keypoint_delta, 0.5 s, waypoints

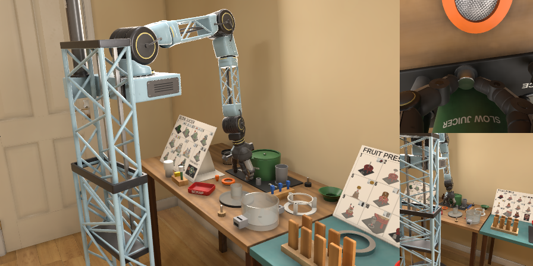R 209 670 1694, 25 96 12, -31 -4 95, 20, tips 0 -23 174, 30 98 175, 0 20 177, -30 95 177. Camera 707, -1 25 97, 100 5 0

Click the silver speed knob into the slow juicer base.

R500500500506501482494500518t500489501i500515491m500511501r500517491
